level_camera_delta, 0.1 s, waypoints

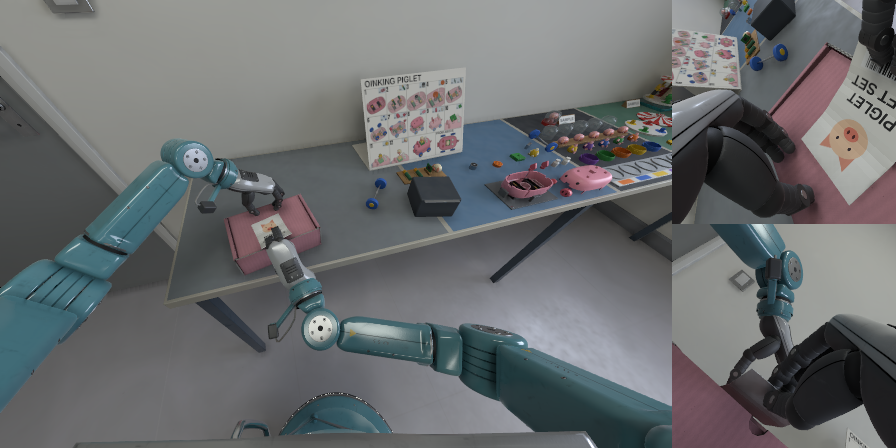R -140 419 306, -39 42 82, -25 -90 35, 0, tips 16 38 123, 22 49 124, 5 50 124. L -188 433 422, -6 99 13, -89 0 -46, 36, tips 15 -20 125, 21 -71 125, 4 -72 126. Base. Camera 1284, 0 76 65, 100 0 0

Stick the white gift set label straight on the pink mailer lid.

R499501502500500500500t501511496i498492496m500496498 L499509499499501501501t500500500i500498500m500500500 B500500500
